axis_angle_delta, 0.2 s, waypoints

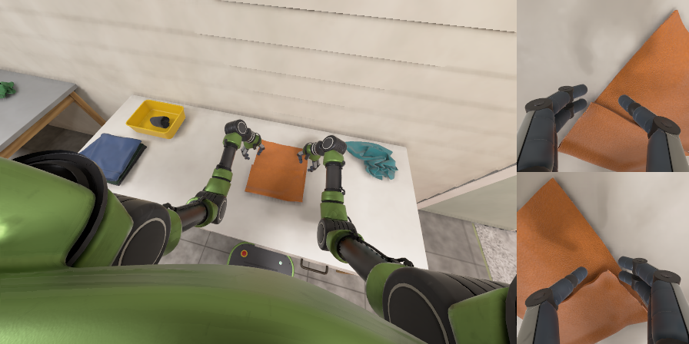R 617 -125 859, 0 0 -100, -50 -87 0, 44, tips 0 -31 146, 12 30 146, -12 30 147. L 615 164 860, 0 0 -100, 51 -86 0, 44, tips 0 31 146, 12 -30 147, -12 -30 146. Base. Camera 98 15 1645, 47 11 -88, 22 -97 0

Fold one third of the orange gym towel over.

right position: 1.2 0.1 0.8; rotation: -0.12 -0.18 -0.98 3.1; gripper: 4.4; thumb: 0.0 0.0 0.0; index: 0.0 0.0 0.0; middle: 0.0 0.0 0.0
left position: 1.2 -0.4 0.8; rotation: -0.12 -0.18 0.98 3.1; gripper: 4.5; thumb: 0.0 0.0 0.0; index: 0.0 0.0 0.0; middle: 0.0 0.0 0.0
base: 0.0 0.0 0.0
